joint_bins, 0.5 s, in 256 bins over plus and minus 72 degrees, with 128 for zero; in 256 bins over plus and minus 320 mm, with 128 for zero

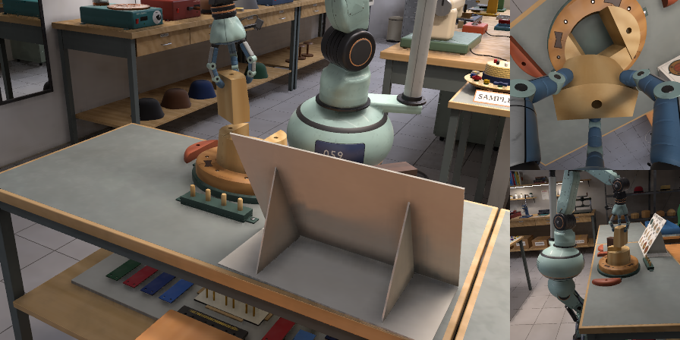R joints 52 8 110 12 67 -65, 256 -282 276, -1 17 -98, 99 12 1, 62, tips 0 -38 147, 33 23 147, -34 19 150. Torso joints 290. Base. Camera 1563 -50 591, -91 -12 -39, -14 99 2

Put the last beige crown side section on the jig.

123 117 144 123 125 97 85 128 128 128 128 128 128 128 128 128 128 128 128 128
